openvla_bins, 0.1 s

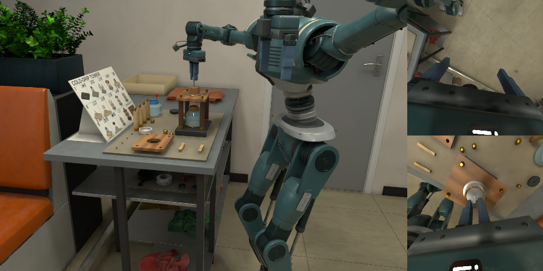R -43 -262 1520, -1 94 35, -58 -29 76, 13. L 164 -151 784, -2 94 34, 23 33 -91, 110. Base. Camera 534, 2 -94 -34

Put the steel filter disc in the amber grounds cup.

128 129 128 128 128 128 1 128 128 128 128 128 128 255 128 128 128
